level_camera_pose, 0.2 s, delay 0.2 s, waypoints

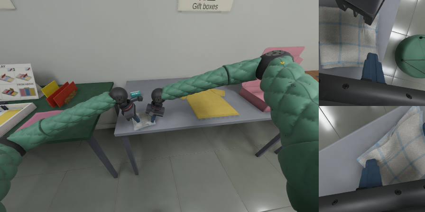R -46 534 508, -21 98 1, -97 -21 10, 0. L -134 488 465, 33 94 9, 19 3 -98, 0. Base. Camera 550, 0 62 78, 100 0 0
R489633377479598501403479510000 L466622366533594509519503402000 B500500500

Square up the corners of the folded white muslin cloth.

R489634377479598501403479510000 L469623367542590513525502403006 B500501500
